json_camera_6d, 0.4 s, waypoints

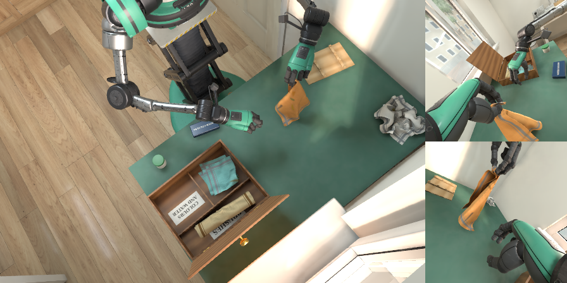R 144 -65 1355, 40 32 86, 92 -5 -40, 34, tips 14 22 125, 24 71 126, 6 71 125, -10 40 66, -21 39 60. L 278 -220 1249, 3 54 84, 42 -77 48, 0, tips 16 -43 123, 24 -57 125, 6 -57 125, -10 -43 56, -22 -42 51. Base. Camera 2203, -12 -33 -93
{"right": {"position": [0.144, -0.065, 1.355], "rotation": [0.081, -0.947, 0.310, 0.915, -0.052, -0.400], "gripper": 0.034, "thumb": [0.014, 0.022, 0.125], "index": [0.024, 0.071, 0.126], "middle": [0.006, 0.071, 0.125], "ring": [-0.010, 0.040, 0.066], "little": [-0.021, 0.039, 0.060]}, "left": {"position": [0.278, -0.220, 1.249], "rotation": [-0.905, -0.345, 0.248, 0.424, -0.768, 0.479], "gripper": 0.000, "thumb": [0.016, -0.043, 0.123], "index": [0.024, -0.057, 0.125], "middle": [0.006, -0.057, 0.125], "ring": [-0.010, -0.043, 0.056], "little": [-0.022, -0.042, 0.051]}, "base": [0.000, 0.000, 0.000]}

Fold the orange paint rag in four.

{"right": {"position": [0.143, -0.076, 1.355], "rotation": [0.170, -0.984, 0.047, 0.838, 0.120, -0.532], "gripper": 0.033, "thumb": [0.015, 0.023, 0.125], "index": [0.024, 0.070, 0.126], "middle": [0.006, 0.071, 0.125], "ring": [-0.010, 0.040, 0.066], "little": [-0.022, 0.039, 0.059]}, "left": {"position": [0.274, -0.228, 1.226], "rotation": [-0.965, -0.170, 0.199, 0.252, -0.811, 0.528], "gripper": 0.001, "thumb": [0.016, -0.051, 0.119], "index": [0.023, -0.051, 0.123], "middle": [0.006, -0.051, 0.122], "ring": [-0.011, -0.042, 0.056], "little": [-0.021, -0.041, 0.052]}, "base": [0.000, 0.000, 0.000]}
